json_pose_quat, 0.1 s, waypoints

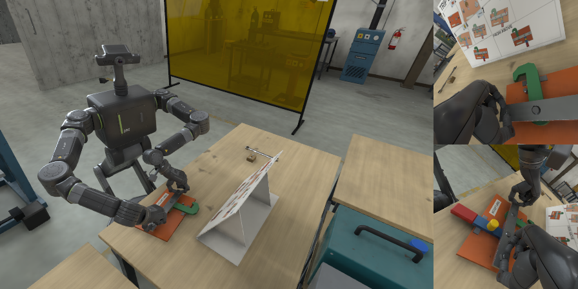R 540 -205 31, 0 0 -100, -25 97 0, 5, tips 18 32 107, 18 60 108, 6 43 68, -10 40 61, -21 40 55. L 468 -21 30, -1 0 -100, -71 -70 1, 4, tips 18 -33 106, 18 -60 108, 7 -44 68, -10 -40 61, -21 -40 55. Base. Camera 1084 -479 818, -55 63 -56, 73 69 6
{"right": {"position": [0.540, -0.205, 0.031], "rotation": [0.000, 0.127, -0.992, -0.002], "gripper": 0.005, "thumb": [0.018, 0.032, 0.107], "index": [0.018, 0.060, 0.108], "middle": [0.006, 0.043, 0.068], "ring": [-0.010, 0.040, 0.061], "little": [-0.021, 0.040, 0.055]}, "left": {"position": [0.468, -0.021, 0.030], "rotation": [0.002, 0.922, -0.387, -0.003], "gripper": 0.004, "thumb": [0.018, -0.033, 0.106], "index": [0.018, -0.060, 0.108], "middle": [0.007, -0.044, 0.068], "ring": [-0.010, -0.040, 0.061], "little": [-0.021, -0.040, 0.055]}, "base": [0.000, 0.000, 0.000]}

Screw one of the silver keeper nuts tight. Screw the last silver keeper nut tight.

{"right": {"position": [0.540, -0.207, 0.030], "rotation": [0.001, -0.085, -0.996, 0.002], "gripper": 0.000, "thumb": [0.019, 0.039, 0.102], "index": [0.019, 0.051, 0.104], "middle": [0.006, 0.044, 0.064], "ring": [-0.010, 0.041, 0.057], "little": [-0.021, 0.040, 0.052]}, "left": {"rotation": [0.004, 0.822, -0.570, -0.003], "gripper": 0.000, "thumb": [0.018, -0.038, 0.103], "index": [0.019, -0.053, 0.104], "middle": [0.007, -0.044, 0.064], "ring": [-0.010, -0.041, 0.058], "little": [-0.021, -0.041, 0.052]}}
